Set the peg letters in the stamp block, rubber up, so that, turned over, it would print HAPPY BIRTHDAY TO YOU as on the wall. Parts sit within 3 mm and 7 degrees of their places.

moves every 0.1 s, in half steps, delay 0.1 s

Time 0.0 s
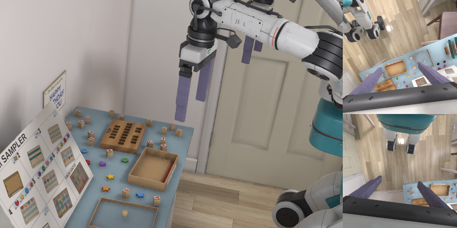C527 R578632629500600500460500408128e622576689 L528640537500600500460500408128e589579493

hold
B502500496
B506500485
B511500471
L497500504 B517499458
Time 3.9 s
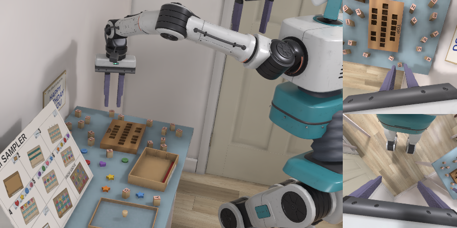C527 R583632687500600500420500441128e651576717 L471694636500600500401500484029e512598580

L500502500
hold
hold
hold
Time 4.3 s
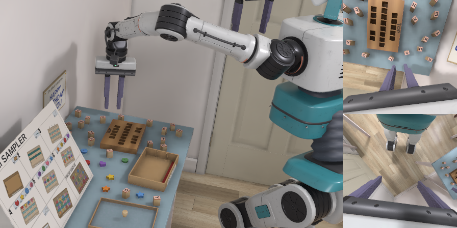C527 R583632687500600500420500441128e651576717 L471695636500600500401500484029e512598580

hold
L495488489500498500496
L488476475500494500500
L476476445500490500500
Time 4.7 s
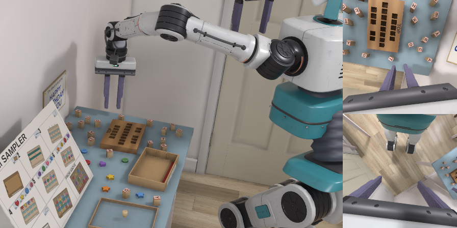C527 R583632687500600500420500441128e651576717 L470692633500600500402500482029e513597578

L466482421500486500500
L466492421500484500500
L472500438500488500500
L484512463500494500500
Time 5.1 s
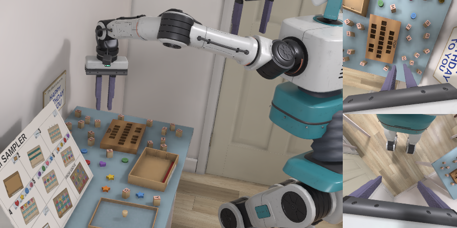C527 R583632687500600500420500441128e651576717 L464690619500600501404500472025e514601567

L496524487
L498528496
L498522501498500501500
L501512502
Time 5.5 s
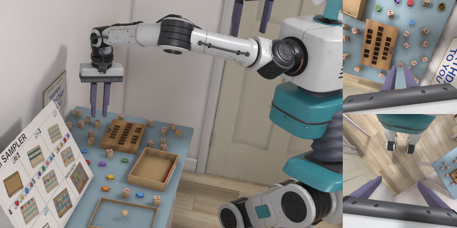C527 R583632687500600500420500441128e651576717 L462694616500600500404500471025e514602567

hold
L500500500
hold
hold
L497508499500496500500
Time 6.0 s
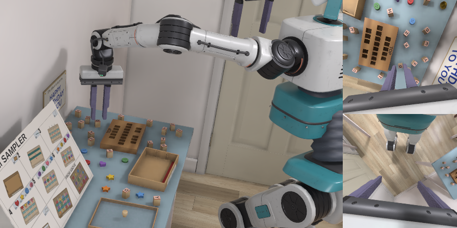C527 R583632687500600500420500441128e651576717 L462695616500600500404500471025e514602567

L495516498500494500500
L496520497500496500500
L499518498500498500475
L500510500
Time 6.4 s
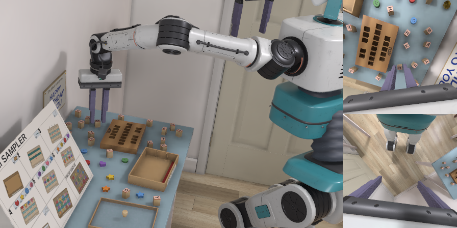C527 R583632687500600500420500441128e651576717 L462699615500600500405500468025e513603568

hold
L500500500
hold
L500492500
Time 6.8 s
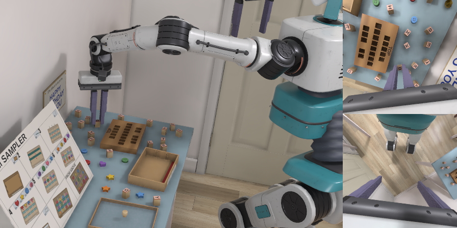C527 R583632687500600500420500441128e651576717 L462699615500600500405500468016e513603568

L502478499
L505458496500502500500
L511446490500506500500
L534454475499514498500
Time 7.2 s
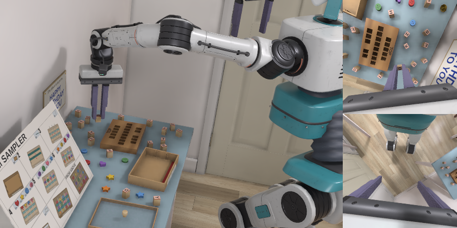C527 R583632687500600500420500441128e651576717 L464690614499600500404500471016e515602564

L558474459499522498500
L567492454499526498500
L569500458499528498500e538644426
L568502456499528498500e546644447
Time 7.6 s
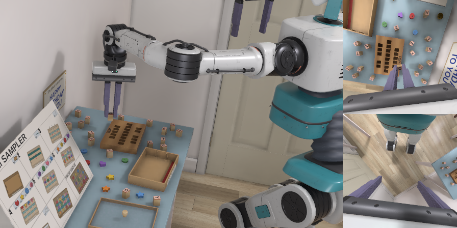C527 R583632687500600500420500441128e651576717 L476688606500600501401500488016e522623546

L572502443497528499500e555616458
L578500440497530499500e561582457
L562500453497524499500e548542466
L536502469496514497500e527512478
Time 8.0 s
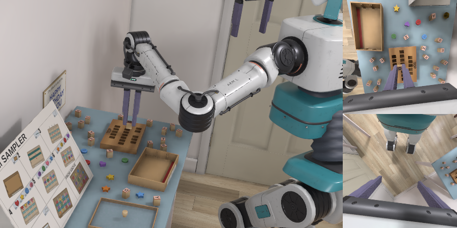C527 R583632687500600500420500441128e651576717 L491687595499600501400499509016e535643537

L517512485496508497500e513494485
L506522495e506492490
L502524499e505498493
L500520500
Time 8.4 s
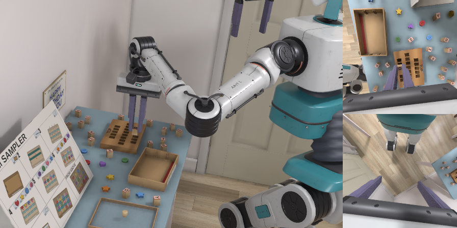C527 R583632687500600500420500441128e651576717 L494691593500600500401500512016e537642534

L500512500
hold
hold
L500500500
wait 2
L500506500
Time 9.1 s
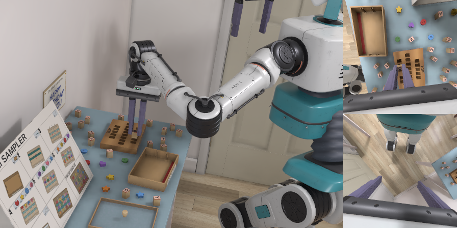C527 R583632687500600500420500441128e651576717 L494693593500600500401500512016e537642534

L500512500
L500516500
L500522500
L503528496
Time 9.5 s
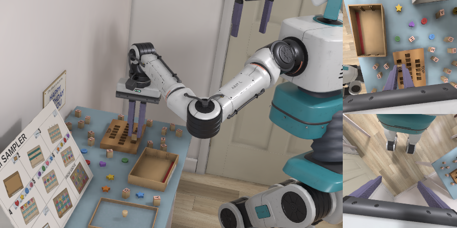C527 R583632687500600500420500441128e651576717 L494695593500600500401500512016e537643534

L505536496
L506534495
L506528495501500497500
hold
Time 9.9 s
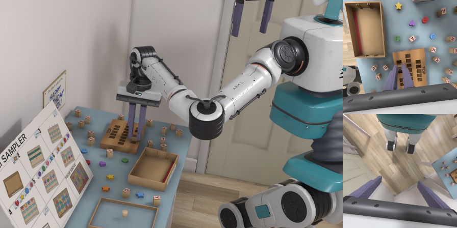C527 R583632687500600500420500441128e651576717 L494697593499600500401499512016e539644533

hold
L505528496
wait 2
L503514496
L502504499498500496510
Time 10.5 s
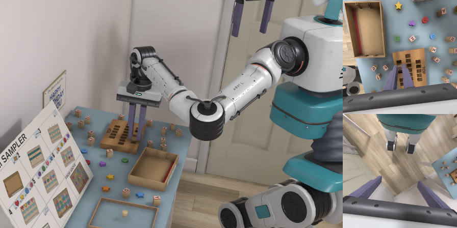C527 R583632687500600500420500441128e651576717 L494697593499600501401499512016e539644533

L500502500498500496507
hold
hold
hold
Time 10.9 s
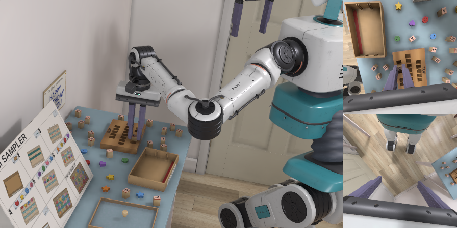C527 R583632687500600500420500441128e651576717 L494697593500600500401500512023e538644534

hold
L500498500
L500488500
L501476497
L502466486501494502500
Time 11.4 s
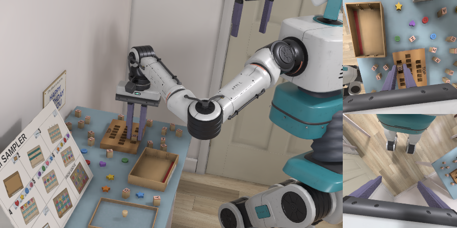C527 R583632687500600500420500441128e651576717 L494695593500600500401500512023e538643534

L501464464500484500506e514500489
L499478429500468500500e535498472
L499494396500452500500e558512463
L499500374500444500500e568526467
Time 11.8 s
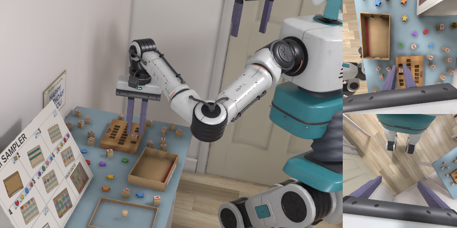C527 R583632687500600500420500441128e651576717 L494689581500600500400500494024e546645528

L498500366499440498500
L498502363497438499500
L500502362497438499500
L500500367498440501500
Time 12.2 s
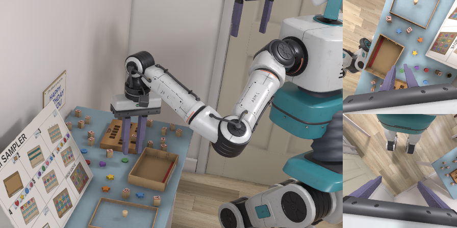C527 R583632687500600500420500441128e651576717 L493689548500600501417501445029e559650524

L500502376498444501500
L500502402497456499500
L499504434497470499500
L497514466
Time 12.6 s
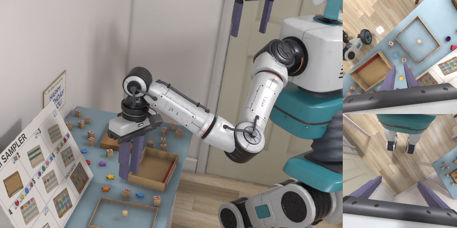C527 R583632687500600500420500441128e651576717 L494689527500600501438501421029e563651522

L499526489498496501500
L499528498
L498522501
L499512503
